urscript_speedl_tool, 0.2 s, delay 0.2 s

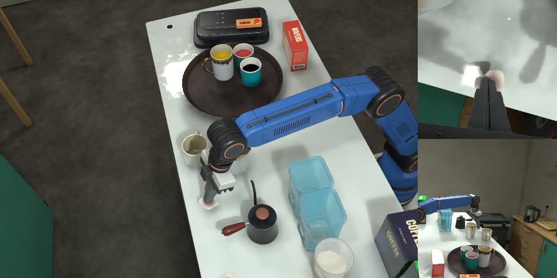R -123 1190 623, -28 95 -12, 41 0 -91, 0. Camera 1238, -8 81 58, 99 10 0

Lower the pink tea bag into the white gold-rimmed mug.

speedl(in_tool([0.012, -0.054, -0.210, 0.00, 0.12, 0.06]), a=5)
rq_move(255)
